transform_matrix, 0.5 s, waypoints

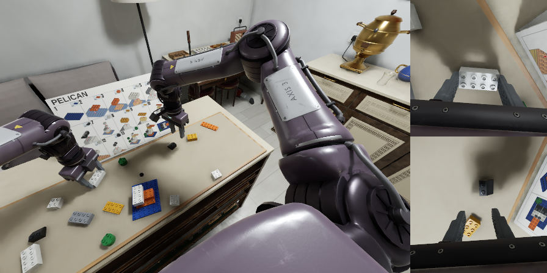R 585 -209 93, 0 0 -100, 93 36 0, 44. L 604 153 33, 0 0 -100, 74 -67 0, 63. Base. Camera 124 -45 580, 56 -38 -73, -56 -83 0
right matrix: -0.358 0.934 0.002 0.585 0.934 0.358 0.000 -0.209 -0.001 0.002 -1.000 0.093; gripper: 0.044
left matrix: 0.669 0.743 -0.002 0.604 0.743 -0.669 -0.001 0.153 -0.002 0.000 -1.000 0.033; gripper: 0.063
base: 0.000 0.000 0.000

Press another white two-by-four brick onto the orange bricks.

left matrix: 0.562 0.827 0.001 0.549 0.827 -0.562 -0.002 0.108 -0.001 0.002 -1.000 0.084; gripper: 0.053
